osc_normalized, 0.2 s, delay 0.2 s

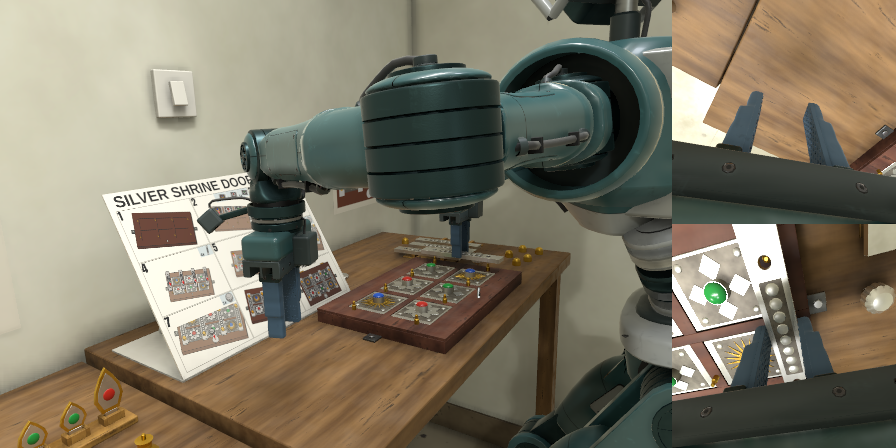R 342 -162 65, 0 0 -100, 0 -100 0, 27. L 330 410 113, 0 0 -100, 34 -94 0, 40. Base. Camera -88 834 359, 60 -77 -21, -80 -60 -5

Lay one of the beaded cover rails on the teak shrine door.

[0.004, -0.001, -0.064, -0.013, -0.003, 0.013, 1.00, 0.000, 0.000, 0.000, 0.000, 0.000, 0.000, 0.27, 0.000, 0.000, 0.000]
